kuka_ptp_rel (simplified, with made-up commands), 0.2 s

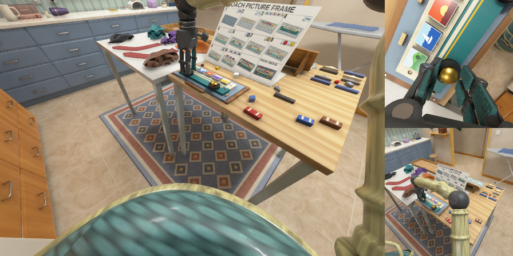R joints 131 -5 65 74 -41 -80 -16, 675 285 876, 0 0 -100, -99 14 0, 38. Torso joints 285. Base. Camera 110 30 1135, 62 25 -74, 38 -92 0

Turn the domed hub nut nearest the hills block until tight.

PTP_REL {A1 -2.99, A2 1.13, A3 4.08, A4 -0.09, A5 -4.80, A6 -2.36, A7 -21.89}
